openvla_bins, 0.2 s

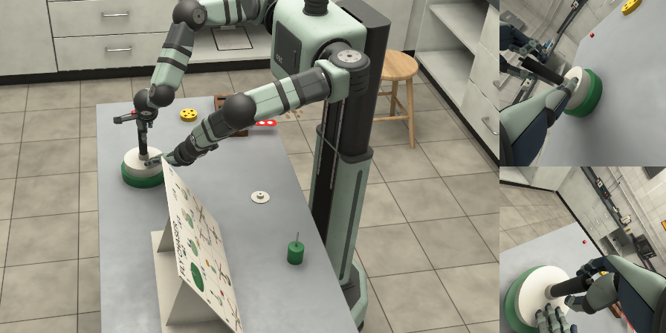R -319 -95 1968, -2 79 61, -21 -60 77, 37, tips 13 14 104, 21 63 105, 5 64 105, -8 34 54. L -232 29 1976, -9 77 63, 81 42 -41, 25, tips 47 -87 62, 23 -120 81, 4 -129 86, -15 -122 82. Base. Camera 1292, 4 -79 -61

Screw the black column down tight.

128 128 128 128 127 128 115 128 128 128 128 128 128 128 128 128 128 128 129 128 128 128 128 128 128 31 128 128 128 128 128 128 128 128 128 128 128 128 128 128 128
